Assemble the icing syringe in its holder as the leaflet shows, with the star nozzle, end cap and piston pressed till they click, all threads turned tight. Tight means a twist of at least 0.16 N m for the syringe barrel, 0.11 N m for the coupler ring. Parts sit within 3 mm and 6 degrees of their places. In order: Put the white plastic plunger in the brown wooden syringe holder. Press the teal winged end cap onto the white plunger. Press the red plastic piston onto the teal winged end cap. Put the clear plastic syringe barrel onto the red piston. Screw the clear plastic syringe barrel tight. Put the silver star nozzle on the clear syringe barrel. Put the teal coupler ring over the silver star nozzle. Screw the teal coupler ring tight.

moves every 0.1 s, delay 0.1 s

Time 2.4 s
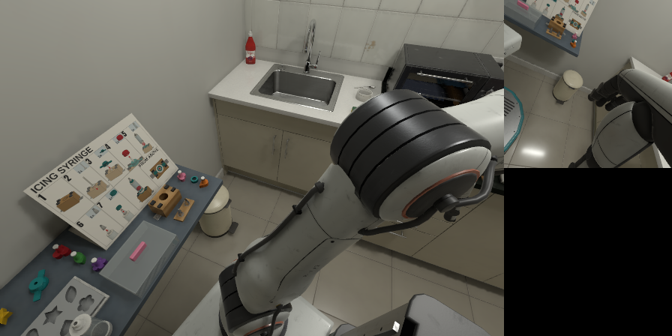C547 R604618335499600500422499562136t521484675i530648677m506649678r482650673l460647646e536537290 E449547

hold
R498504500e500505500
R498512500e500513500
R498519500e500519500
R499523500e501521500
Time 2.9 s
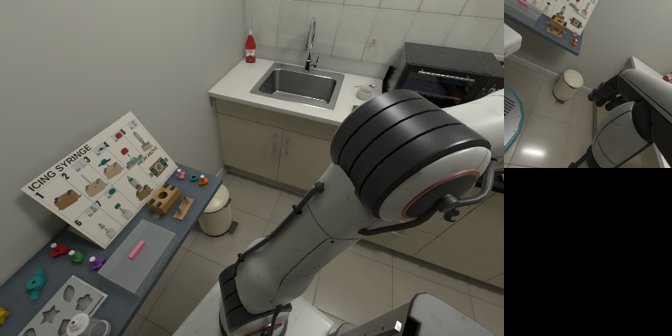C547 R604618335499600500422499562136t521484675i530648677m506649678r482650673l460647646e536536290 E449547

R499523500e501520500
R498520500e500520500
R498513500e499519500
hold
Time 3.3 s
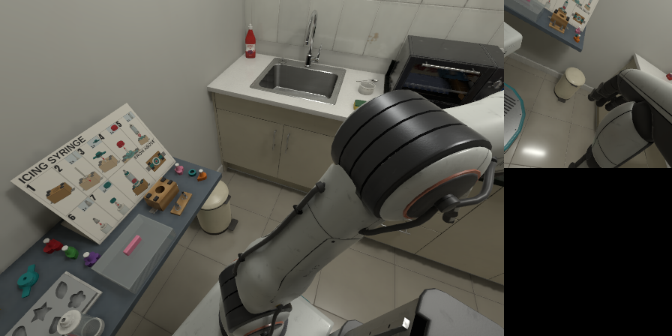C547 R604619335499600500422499562136t521484675i530648677m506649678r482650673l460647646e536537290 E449547

hold
hold
hold
hold
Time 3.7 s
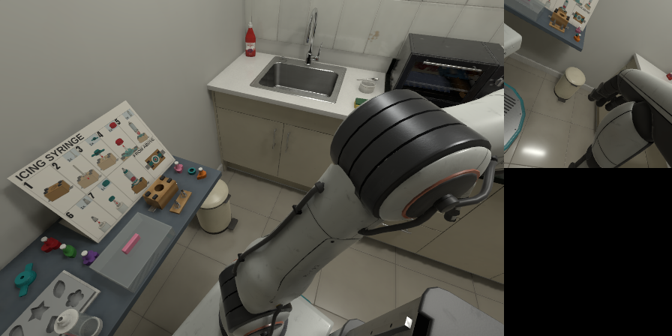C547 R604618335499600500422499562136t521484675i530648677m506649678r482650673l460647646e536537290 E449547

E504500
E522501
E551502
E585504
E613505
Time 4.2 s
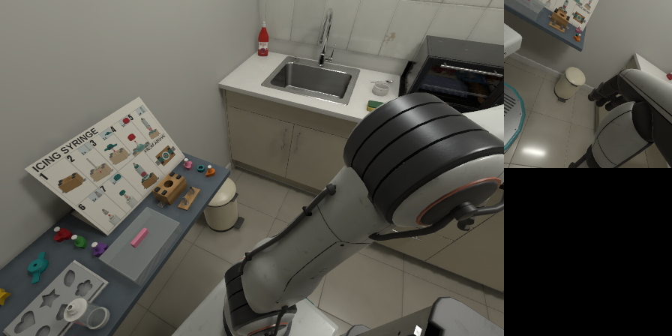C548 R613618326499600500427499569136t521484675i530648677m506649678r482650673l460647646e541537287 E454548

E629506
E630505
E616505
E590504
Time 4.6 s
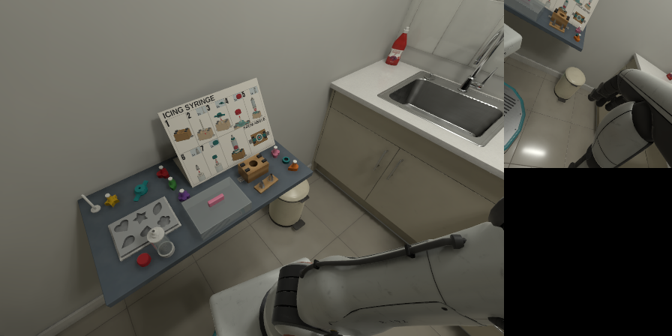C549 R647618249500600500477499597136t521484675i530648677m506649678r482650673l460647646e565536256 E487549

E556502
hold
hold
hold
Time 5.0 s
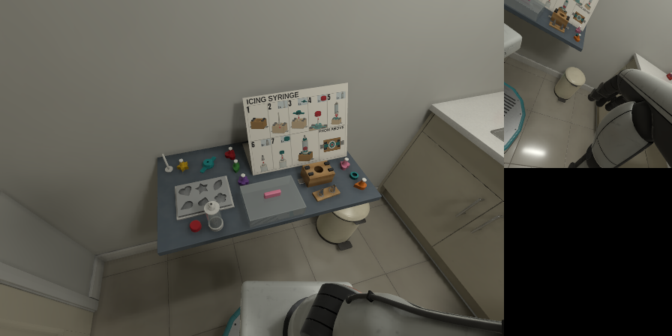C549 R647617213500600501502499600136t521484675i530648677m506649678r482650673l460647646e569536239 E501550

hold
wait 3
Rr500498500
Ri502500500m501500500r500472500l501489505
Ri503500500m502500500r501427480l505450508
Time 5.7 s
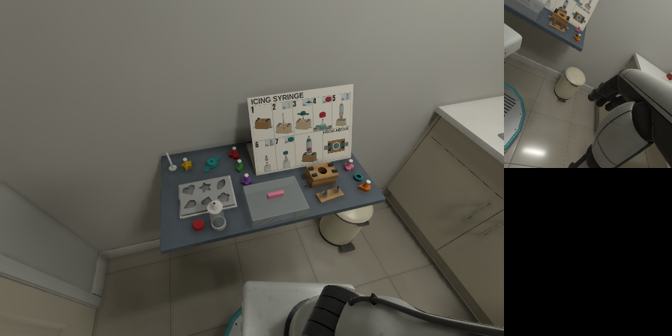C549 R647617212500600501503499600136t521485675i530648677m506649678r482647673l460647646e569536239 E502550

Ri503500500m503500500r503415438l510415480
Rr503447427l509427438
Rr502484453l505468436
Rr501499486l501496467
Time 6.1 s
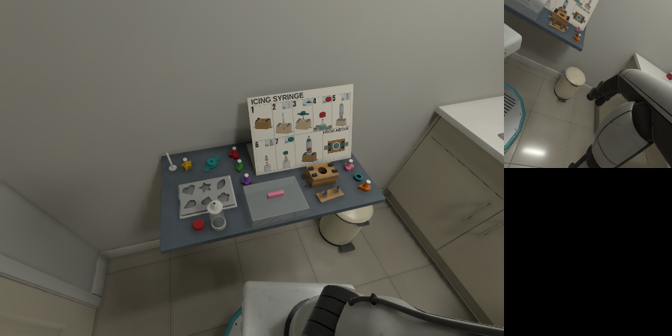C549 R647617212500600501503499600136t521484675i533648677m509649678r485557600l470553596e569536239 E502550

Rr501500497l500502490
R500500504t500502501i500494501m500497500r500501495l500501496
R506502516501500498500t500508501i500489501m500492500
R512504531502499497500t500513501i500486500m500488500
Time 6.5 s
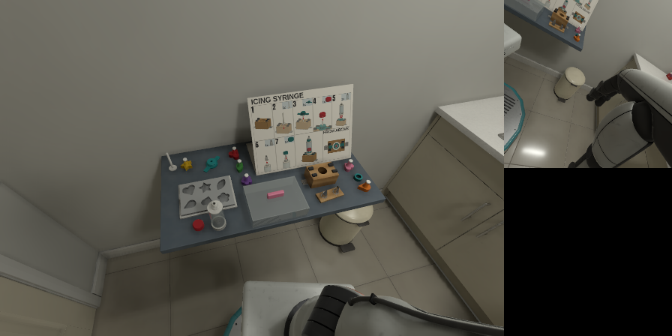C549 R648618215501600501503499600135t521486676i533641678m509645678r486557595l469556585e569536240 E502550

R514506544502499496500t500513501i500489500m500488500
R514508551502499495500i500489500m500488500
R511508552502498495500i500488500m500488500
R509508554503498495500i500489500m500488500
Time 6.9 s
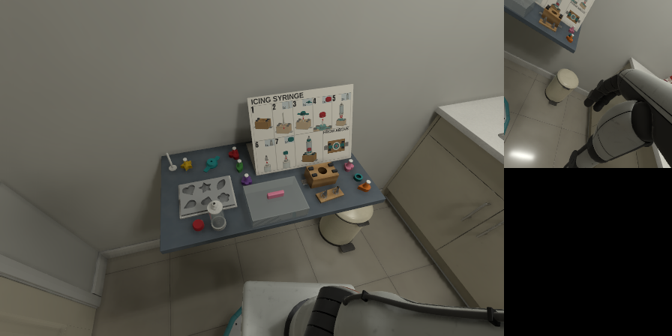C549 R654621232506600503501497600106t522501679i533627678m509631678r486557594l469556585e568534245 E502550

R505508556503498495500t500502498i500488500m500488500
R501508554503498495500t500508499i500488500m500488500
R498508554503498495500t500511500i500488500m500488500
R496508555503497495500t500512500i500488500m500488500
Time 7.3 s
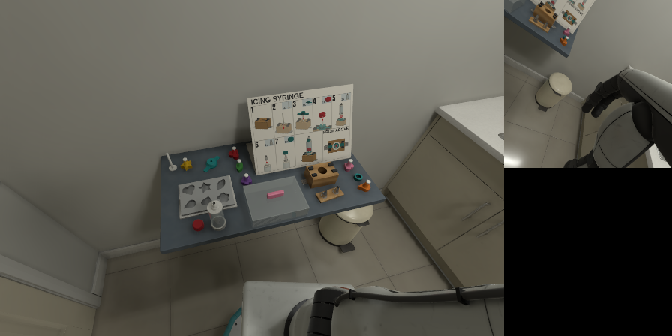C549 R656626259512599507497494600081t522508676i533609678m509613678r486557594l469556585e561531253 E502550

R494509555504497495500t500513500i500488500m500488500
R492509553504498495500t500512500i500488500m500488500
R489509554504498496500t500512500i500488500m500488500
R487509555504497496500t500511500i500495500m500489500
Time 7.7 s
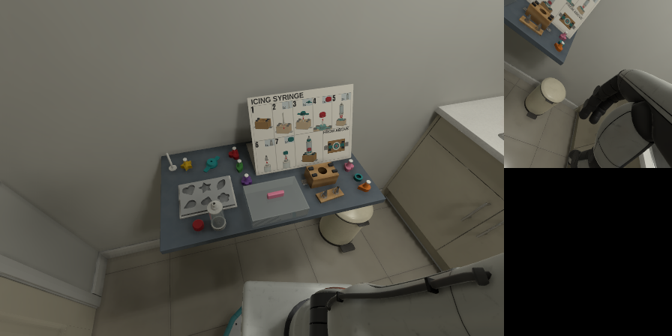C549 R654629280518598510493491599054t522522677i533595678m509599678r486557594l469556585e557530257 E502550

R485510554504497495500t500511500i500496500m500495500
R484510553505498495500t500511500m500496500
R483509553505498495500t500512500
R482508551505498495500t500504499i500497499m500497499r500500499l501500499
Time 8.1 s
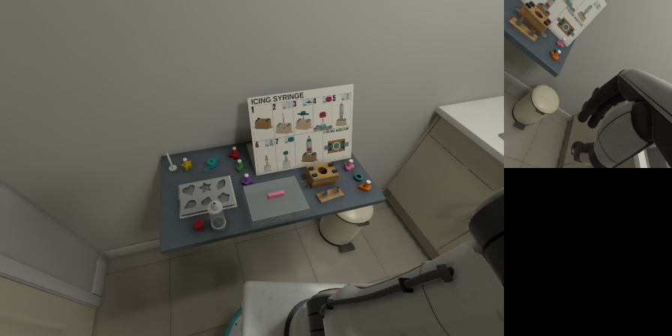C549 R648634303523596515489487599032t522536677i533589678m509590678r486557594l469556585e550529260 E502550

R480507552505498495500t501515496i499492498m500492497r500501496l501500497
R479506551505498495500t500504500i500501500m501500500r500500499l501500500
R478506551505498495500t500507499i500498499m500498499r500500499l500500499
R477505551505499495500t499494502i501504501m500504502r500500502l500500501
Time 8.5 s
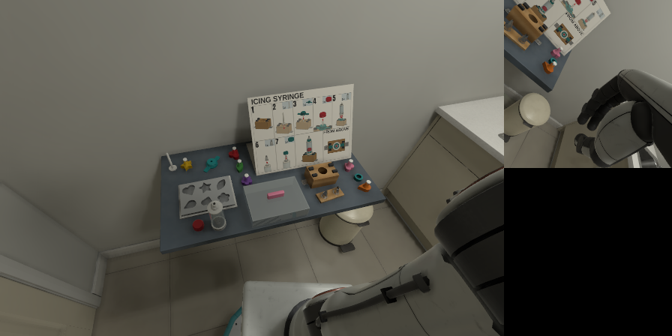C549 R640637326529593520485484598018t522546675i533586677m509586677r486557592l470556584e545529261 E502550

R476504550505499495500t499497501i501503501m500503501l500500501
R474503550505499495500
R472501548505500495500i500501500
R470500547505500496500
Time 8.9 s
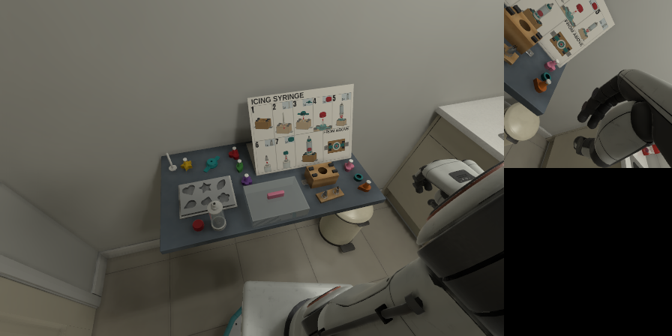C550 R630639348536590524483480597024t521543676i534589678m509589678r486557594l470556585e542528260 E502550

R466501546504499496500
R464500543502499495500
R459500539501499495500
R456499535500498495500
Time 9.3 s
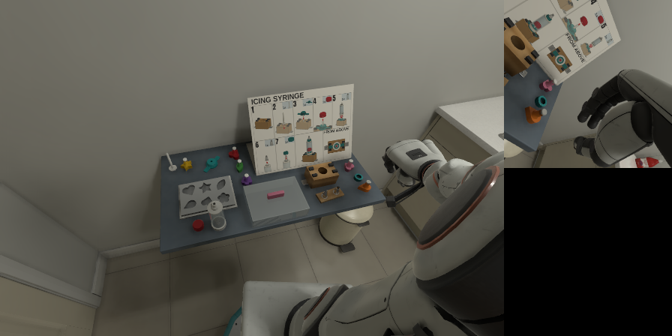C550 R616640367542587526482480596024t521543676i534589678m509589678r486557594l470556585e540528259 E502550

R452497530499496495500
R449496525498495496500
R448495519497495496500
R449494515496494496500
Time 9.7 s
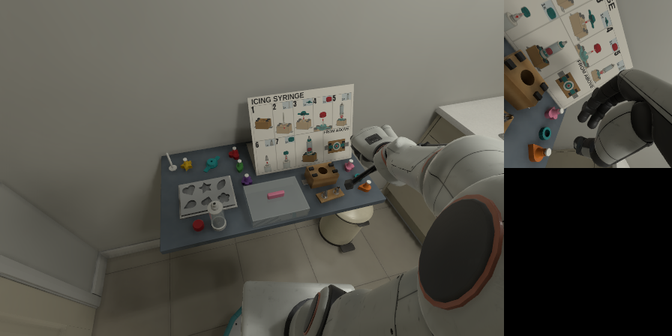C550 R592638380548584524476486596024t521543676i534589678m509589678r486557594l470556585e539529255 E502550

R447494512495493496500
R445494509495492496500
R445494505495491497500
R445495503495490499500
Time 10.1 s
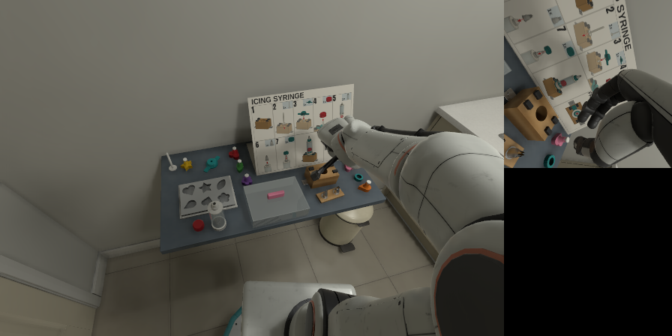C550 R569635384552582523464497593024t521543676i534589678m509589678r486557594l470556585e540529250 E502550

R444496501494489500500
R444496500494488501500
R443496499494487502500
R445497499495488503500
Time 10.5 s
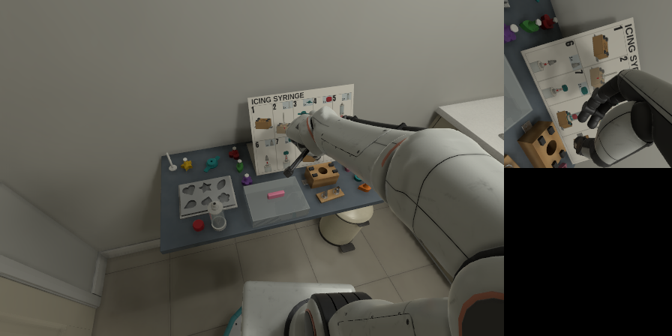C550 R545633383549584524449505586024t521543676i534589678m509589678r486557594l470556585e542529249 E502550

R445499500495487504500
R445499501495487505500
R445498502496487506500
R445498502496487507500
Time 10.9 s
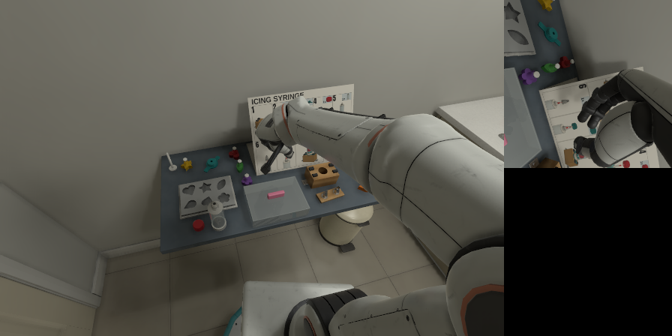C550 R520633383540588527433508574024t521543676i534589678m509589678r486557594l470556585e543529254 E502550

R447498504497487507500
R447499505497487508500
R447500507498488508500
R448500509499488508500
